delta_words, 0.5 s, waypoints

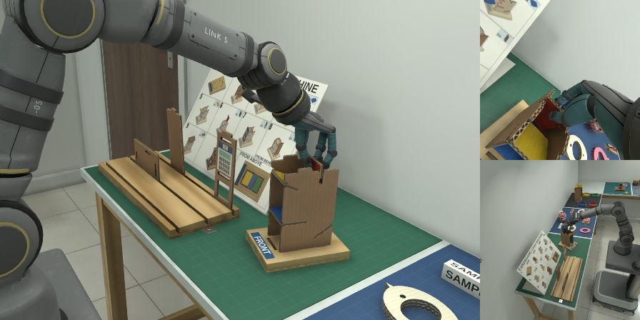R 139 326 772, 5 100 0, 93 -5 36, 0, tips 14 31 105, 21 44 105, 2 43 105. Base. Camera 473, 1 38 92, 100 -3 0

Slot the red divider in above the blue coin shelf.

R down 12 tipaway 0 open 1t501520492i495487494m501493496 B500500500
